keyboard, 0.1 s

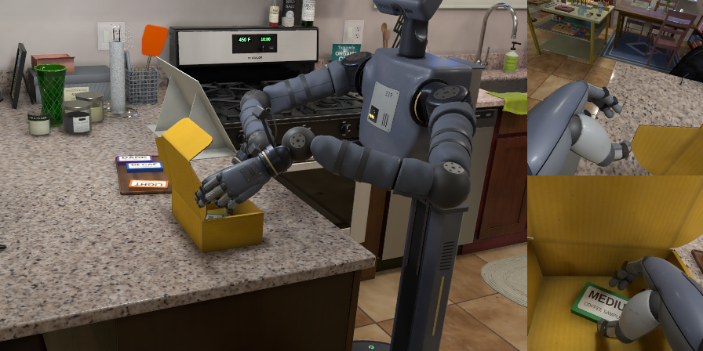R -88 697 1552, -5 91 -40, -100 -6 0, 52, tips 16 14 125, 24 78 125, 6 83 126, -10 43 56, -22 42 50. L -83 547 1317, -58 71 41, 57 0 82, 43, tips 15 -18 124, 24 -75 126, 6 -76 125, -10 -40 66, -21 -39 60. Base. Camera 735, 2 35 94, 100 -6 0

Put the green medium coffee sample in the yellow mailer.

R> r20 s1 z13 thumb 0 -5 0 index 0 7 1 middle 0 4 0 ring 0 -2 4 little 0 -1 4
